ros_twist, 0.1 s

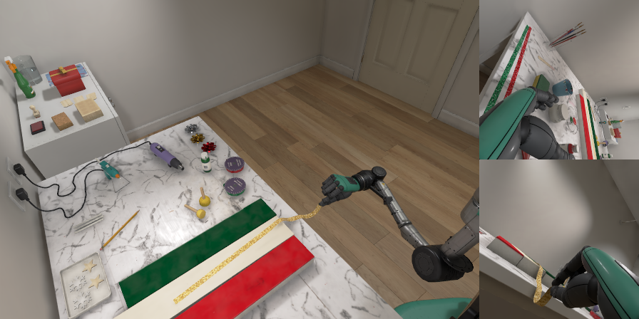R 240 -577 774, 83 -20 -52, 51 -8 85, 0, tips 14 40 125, 17 52 126, 6 44 68, -10 41 61, -21 40 55. L 496 90 908, 0 -100 6, -93 2 37, 96, tips 15 12 123, 21 -106 124, 4 -106 125, -13 -107 122, -28 -104 102. Camera 762 -170 1583, -35 -64 -68, -84 54 -8

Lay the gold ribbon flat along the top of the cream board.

right_twist: {linear: {x: 0.000, y: 0.000, z: 0.000}, angular: {x: 0.00, y: 0.00, z: 0.00}}
right_gripper: {position: 0.008}
right_thumb: {thumb_x: 0.000, thumb_y: -0.061, thumb_z: 0.009}
right_index: {index_x: -0.011, index_y: 0.052, index_z: 0.000}
right_middle: {middle_x: 0.000, middle_y: 0.000, middle_z: 0.021}
right_ring: {ring_x: -0.002, ring_y: -0.010, ring_z: 0.002}
right_little: {little_x: -0.001, little_y: 0.000, little_z: 0.021}
left_twist: {linear: {x: 0.000, y: 0.000, z: 0.000}, angular: {x: 0.00, y: 0.00, z: 0.00}}
left_gripper: {position: 0.096}
left_thumb: {thumb_x: 0.000, thumb_y: 0.000, thumb_z: 0.000}
left_index: {index_x: 0.000, index_y: 0.000, index_z: 0.000}
left_middle: {middle_x: 0.000, middle_y: 0.000, middle_z: 0.000}
left_ring: {ring_x: 0.000, ring_y: 0.000, ring_z: 0.000}
left_little: {little_x: 0.000, little_y: 0.000, little_z: 0.000}
